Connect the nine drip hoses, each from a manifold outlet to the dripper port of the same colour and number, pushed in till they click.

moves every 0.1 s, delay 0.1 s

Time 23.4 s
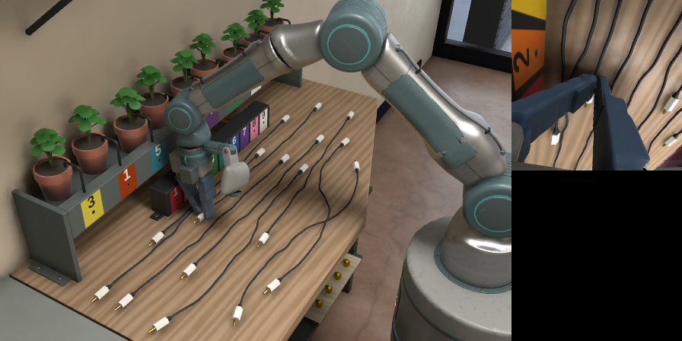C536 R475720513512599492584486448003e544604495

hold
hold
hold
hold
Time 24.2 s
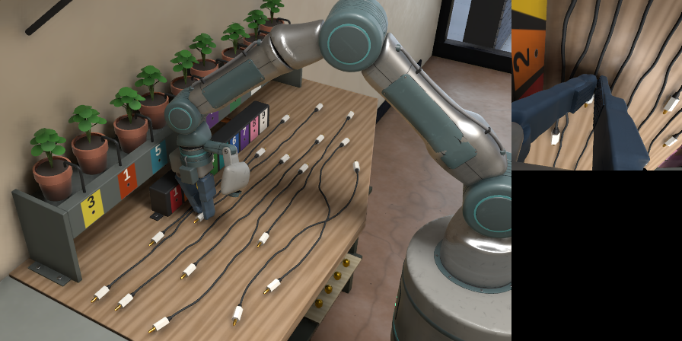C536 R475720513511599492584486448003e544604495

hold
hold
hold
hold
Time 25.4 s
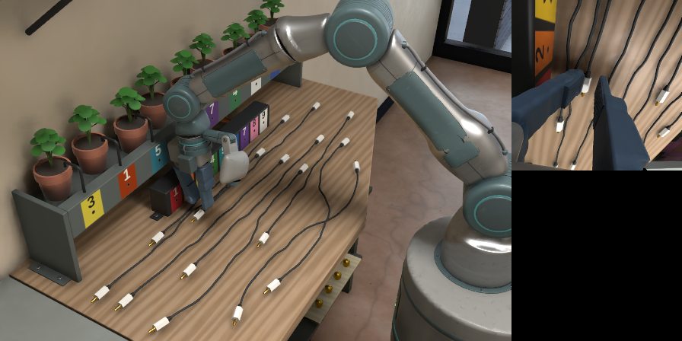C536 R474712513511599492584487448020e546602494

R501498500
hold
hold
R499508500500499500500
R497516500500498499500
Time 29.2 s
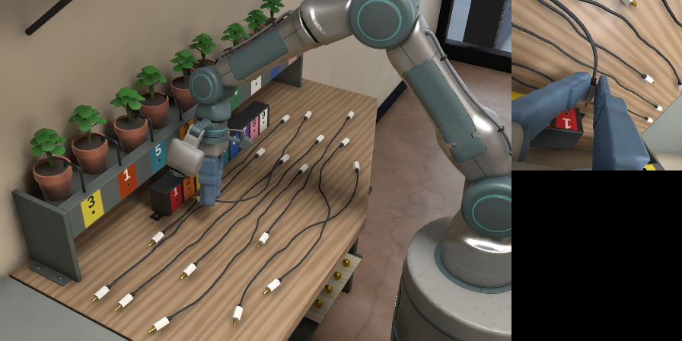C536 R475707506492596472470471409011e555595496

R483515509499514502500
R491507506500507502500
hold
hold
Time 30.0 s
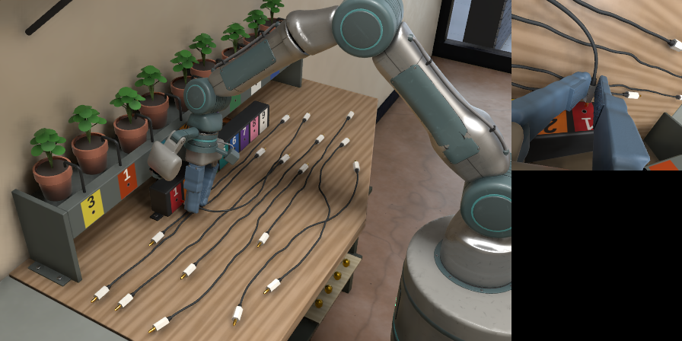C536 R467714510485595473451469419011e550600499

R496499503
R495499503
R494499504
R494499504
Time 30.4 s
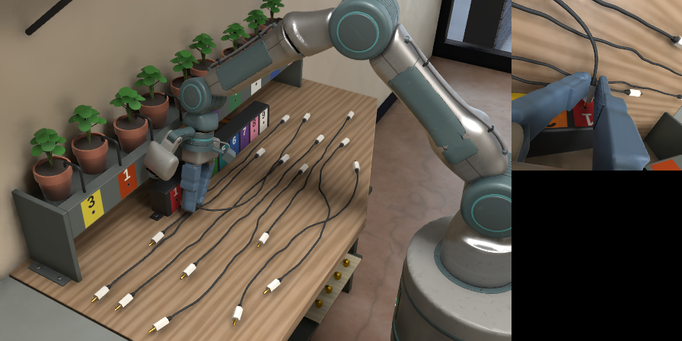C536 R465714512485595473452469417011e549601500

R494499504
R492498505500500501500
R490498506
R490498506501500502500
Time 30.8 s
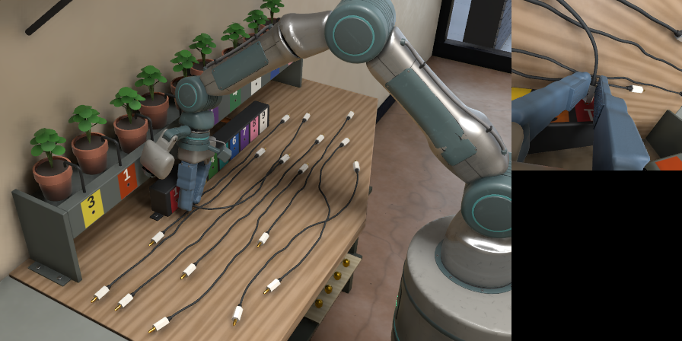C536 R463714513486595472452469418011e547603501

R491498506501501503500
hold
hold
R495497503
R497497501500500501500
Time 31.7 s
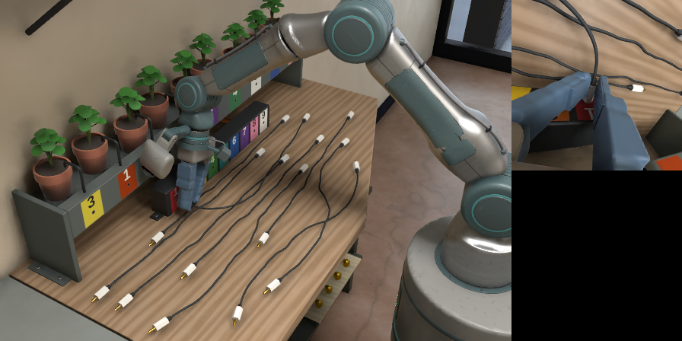C536 R463715513486595472453469418011e547604501

R491497505501501502500
R489497506
R488497506
hold
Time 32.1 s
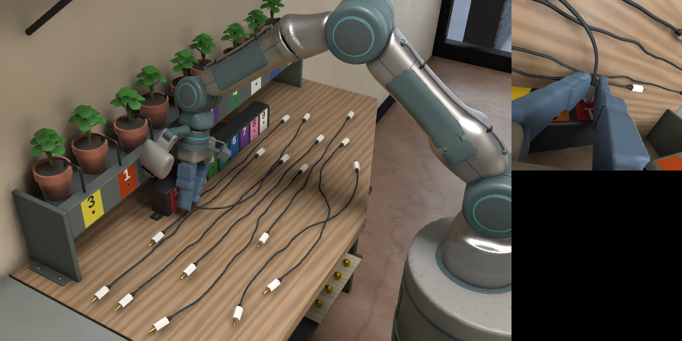C536 R463715513485595473452469418011e547604501

R492496504
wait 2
R490497505
R489498507500502500500
R489499507
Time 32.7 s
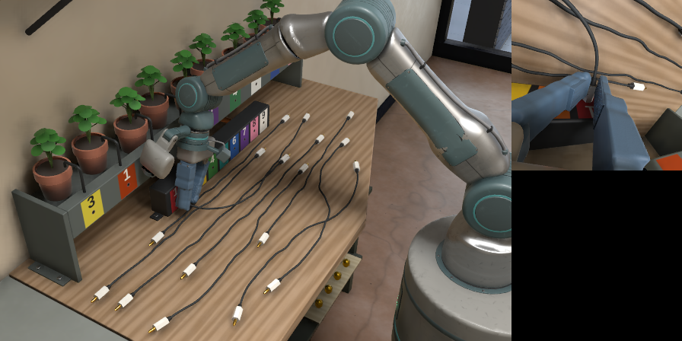C536 R462715513484595473454469417011e547604501

hold
hold
R492499505
R495499503500501499500
R498499501
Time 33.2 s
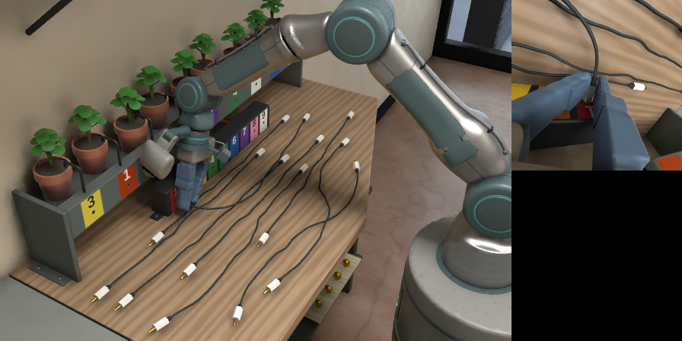C536 R462715513483595474453469417010e547604501

R500499500499501498510
R501499500
hold
hold
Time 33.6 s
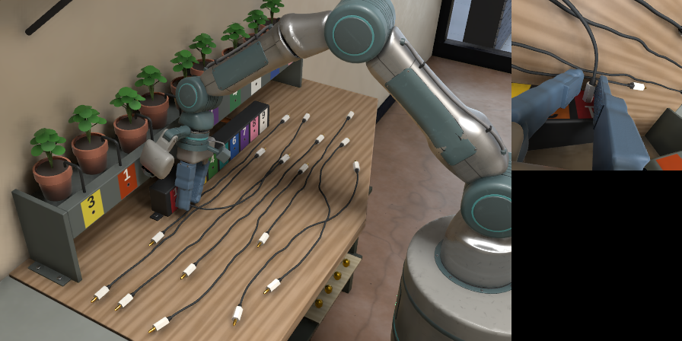C536 R462715513483595473454469417021e547603501

R501499500499501498500
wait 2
R504491500
R508484500499502498500
R517479505500506498500
R527482512500511499500
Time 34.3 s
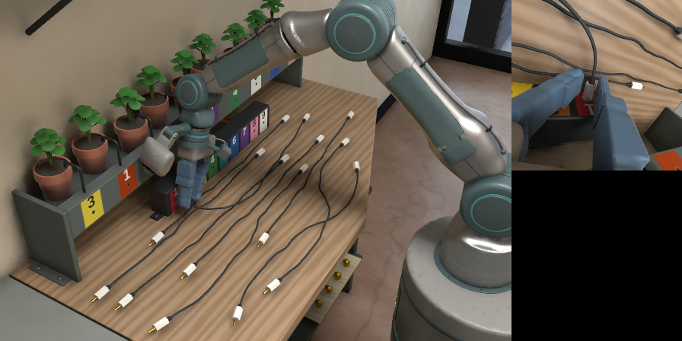C536 R463712514484595473453469418021e549602500

R537485525500516500500
R544488536500520500503
R547491544500521499500
R546494546500520499500
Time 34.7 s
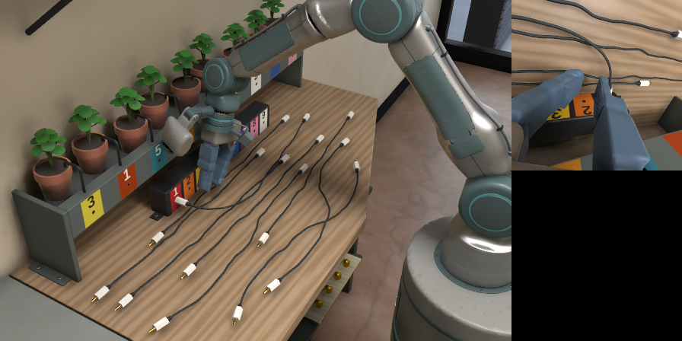C536 R476706522479595477437469429021e560593501

R545496548500519499500
R543497549501519499500
R542497551501519499500
R541498552501519499500
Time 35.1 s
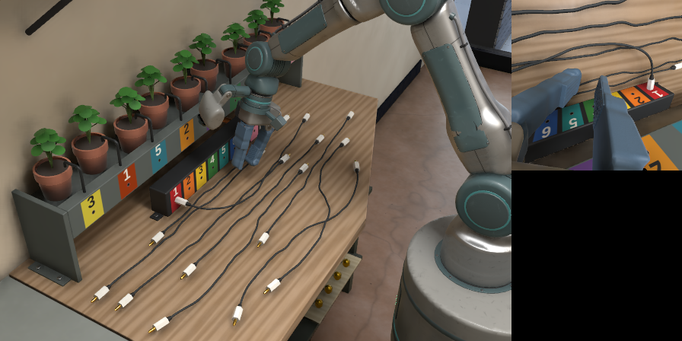C536 R494705542474595483420469449024e572588506

R540499553501518499500
R538500554501518499500
R537500555501519499500
R536500556501519499500
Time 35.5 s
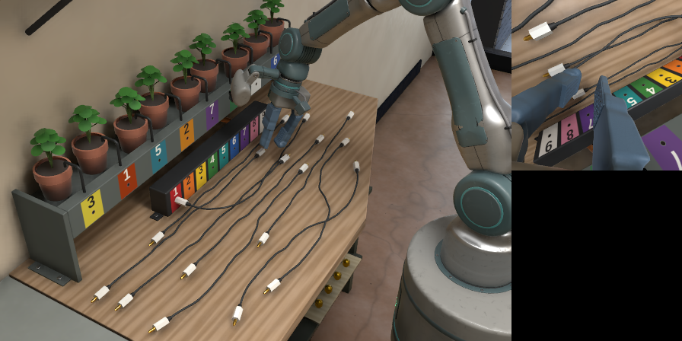C536 R510704563471595490409469471024e580587513

R535501556501519499500
R534502557501519499500
R532503558501520499500
R530503559501521499500
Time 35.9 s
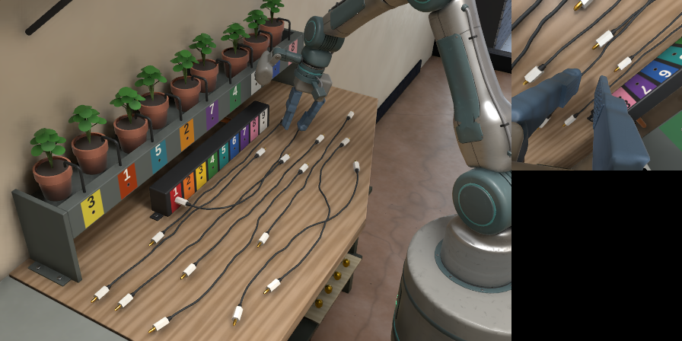C536 R524705586470595498405470496024e585590521

R526506557501522499500
R522508553501522499500
R514511540501518499500
R507511526501513499500
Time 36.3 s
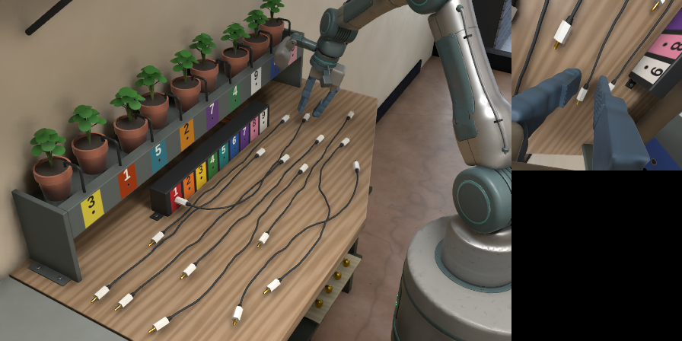C536 R534708609471596506408471525024e587595532

R501507511501507500500
R500502503
hold
hold
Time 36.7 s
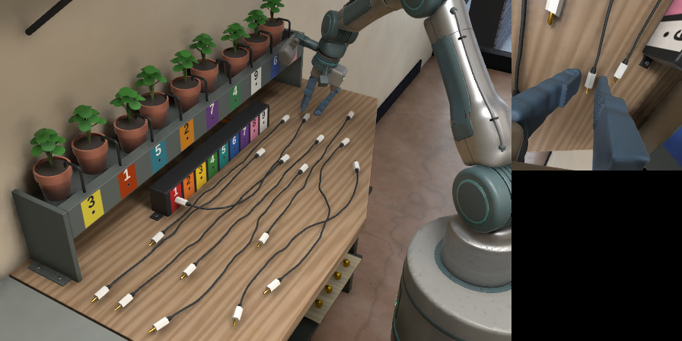C536 R536711616472596510411471536024e587599536

hold
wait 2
R499498498
hold
hold
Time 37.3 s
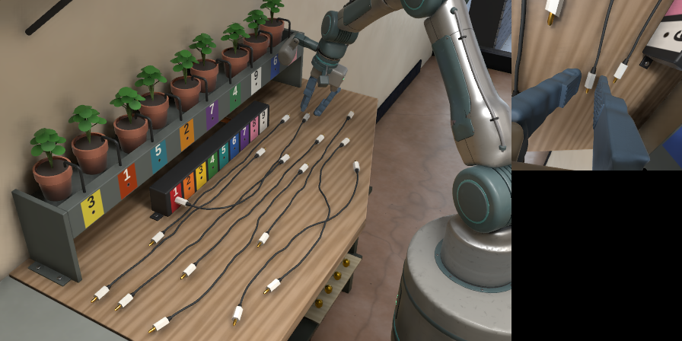C536 R536711616473596510411471536024e587599536

hold
R498506497501501500494
R496513496501502500500
R495517496
R496513499
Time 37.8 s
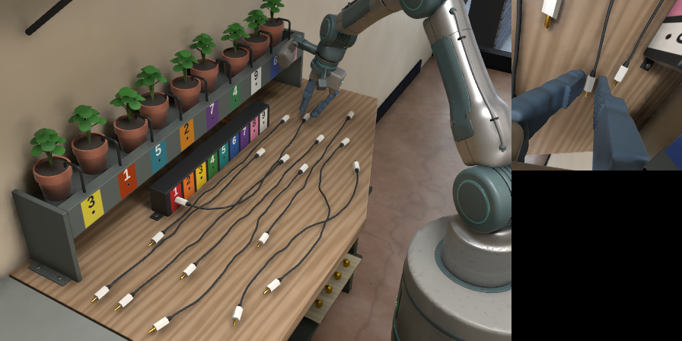C536 R535714615473596511412471537018e586599536

R497510500
R498506500
R499505500
R499503500
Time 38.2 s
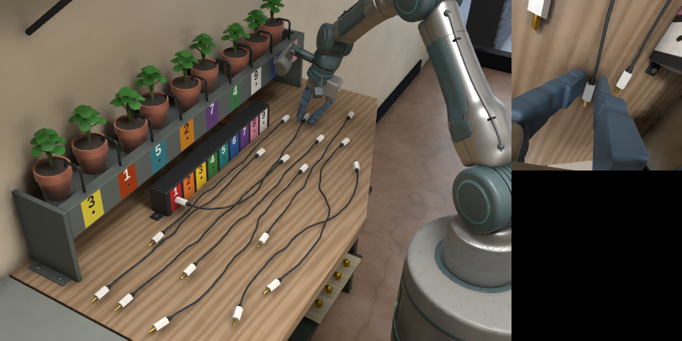C536 R533719615473596511412471537018e584602538

hold
hold
R500498499500500500482
hold
hold
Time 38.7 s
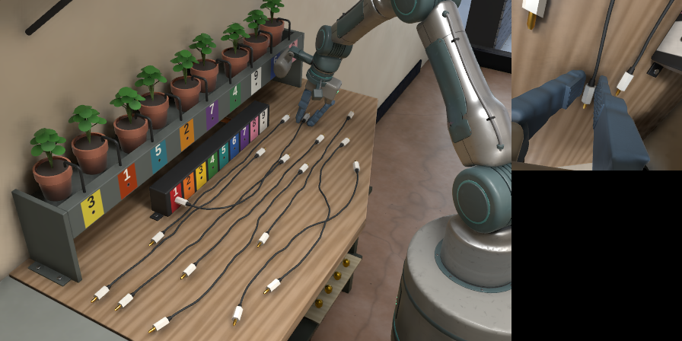C536 R533720615473596511412471537018e584602539

hold
hold
hold
R501489494500498500500
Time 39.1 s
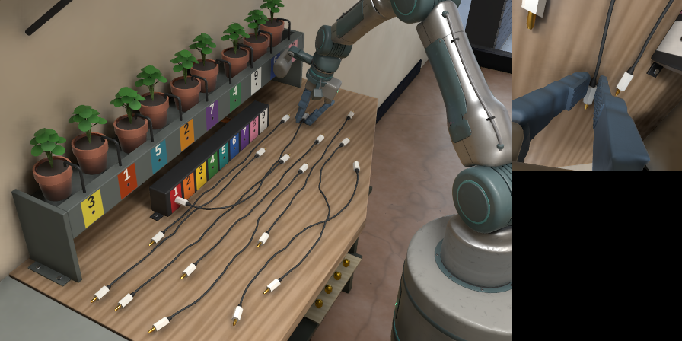C536 R533720615473596511412471537011e584602539

R500478488500495500500
R494468475500490500500
R486466463500486500500
R478467453500484500500
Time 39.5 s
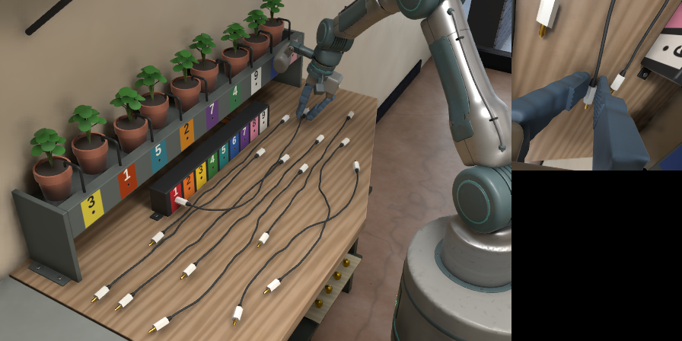C536 R532713611472596510410471531011e585598534

R474470448499483500500
R471475446499483500500
R470478446499484500500
R469480445499484500500
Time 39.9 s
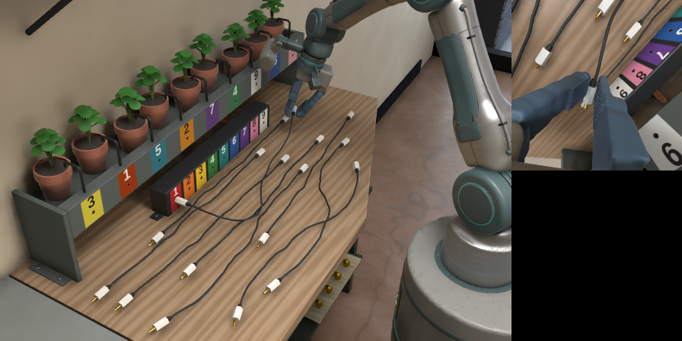C536 R523702591471596503405471510011e585590521

R468481445499484500500
R467483445499485501500
R467485445499485501500
R467486445499485500500
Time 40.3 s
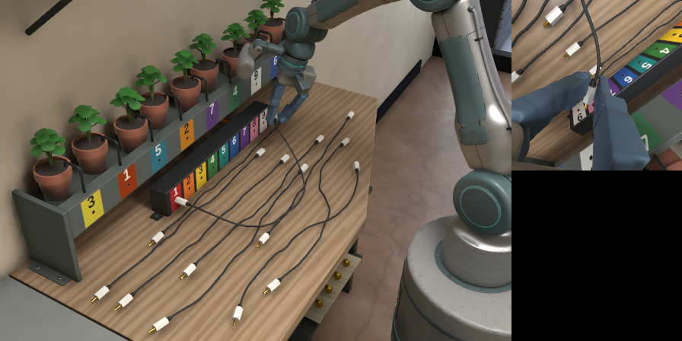C536 R510695570471596497405471489011e583585510

R467487445499485500500
R466488445499486500500
R466488445499486501500
R466490445499485501500
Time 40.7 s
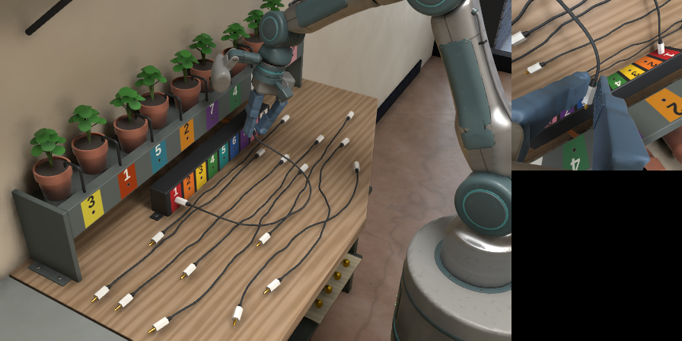C536 R496690548473596491409472470011e580583502

R465491445499485501500
R465493446499485500500
R464494447499485500500
R464495447499484500500
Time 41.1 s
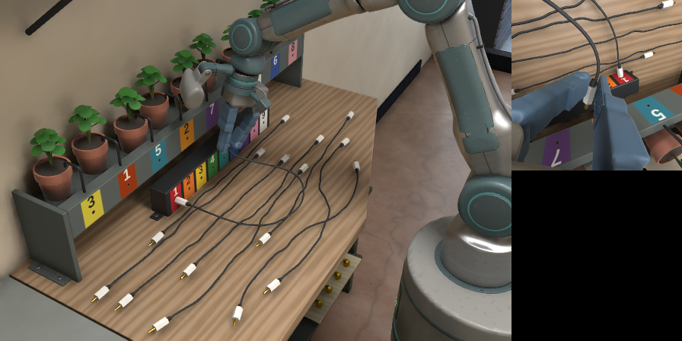C536 R482686526476596485417472452011e574584495

R463496447499484501500
R461497449499484501500
R460499451499483501500
R458503456498482500500
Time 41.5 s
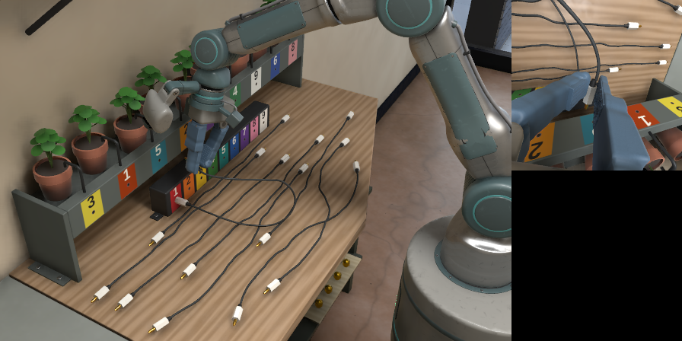C536 R467685505480596480430472435011e564588490

R459506463498482500500
R465508478499486501500
R474508491499491501500
R487505500499496501500
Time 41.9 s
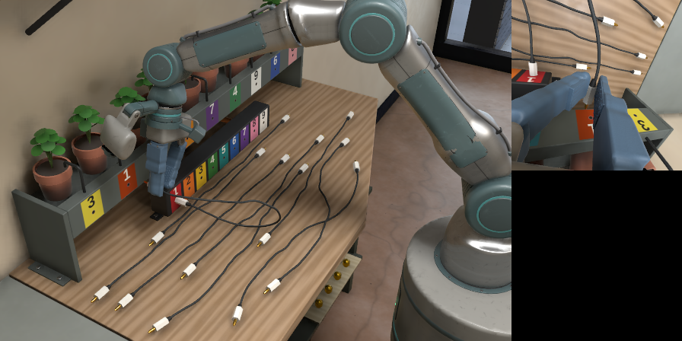C536 R451688490486596475447472420011e549598487

hold
R501498501
hold
hold
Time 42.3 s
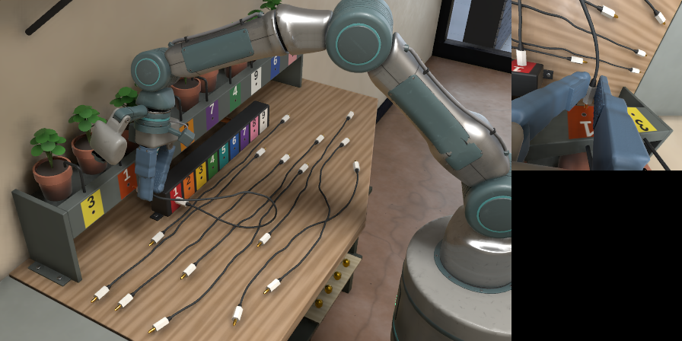C536 R447689490486596474450471419011e546601488

hold
hold
R502498502
hold
hold
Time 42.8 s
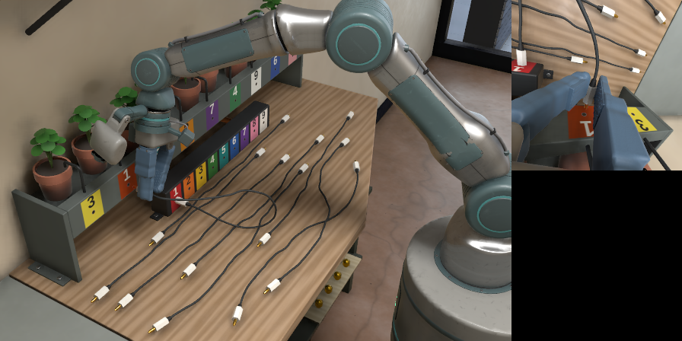C536 R447689490486596474450471419011e546601488

R502499501
hold
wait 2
R498497501501498501500
R495497502501497501500
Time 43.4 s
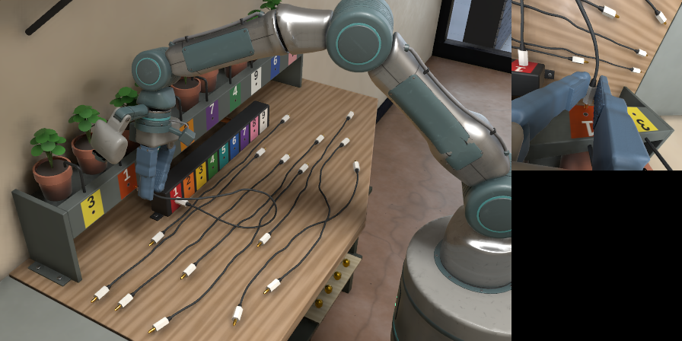C536 R447689490486596474450471419011e546601488

R494497503
R494498504500499501500
R494498505
R493498505
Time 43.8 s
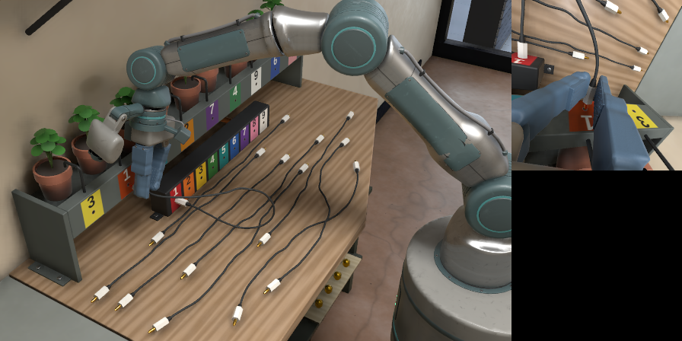C536 R445689491486596474452471417011e544603489

R490499507
R486499509501500502500
R482499511501500504500
R481498513502501505500
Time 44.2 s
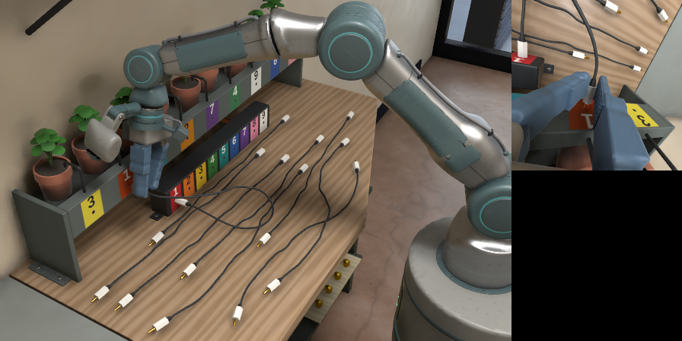C536 R444689491488596474452471417012e541606489

R484497512
hold
hold
hold
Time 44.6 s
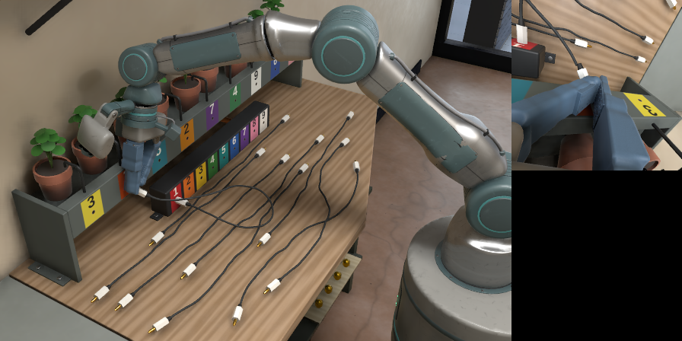C536 R440689494485596475452471417000e540608490

hold
R501499500500500500500
hold
hold
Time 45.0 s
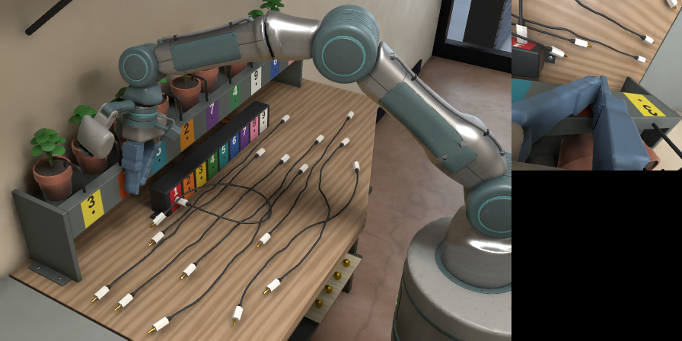C536 R440689494484596475452471417000e540607490

hold
hold
hold
R501499500500500500520
hold
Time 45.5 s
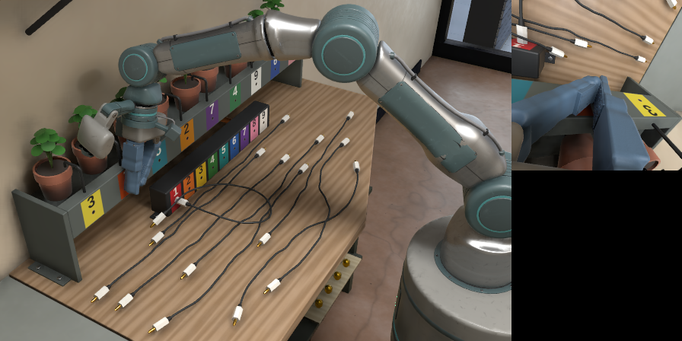C536 R440689494485596475452471417000e540607490

hold
hold
hold
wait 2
R506500498
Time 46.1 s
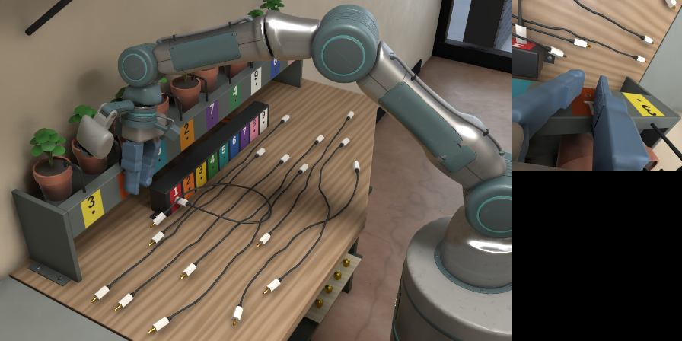C536 R440688494485596475452471417019e540607490

R510501495499501500500
R509500495
hold
hold
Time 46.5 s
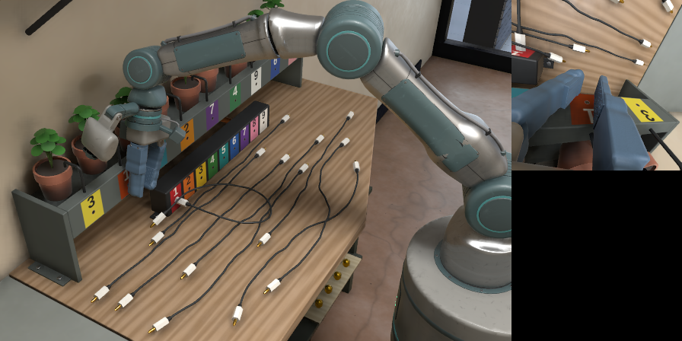C536 R442689493484596475451470418020e542605489

hold
R510493503500504500500
R520489509499509500500
R531489522498516501500
R537494536498520502504
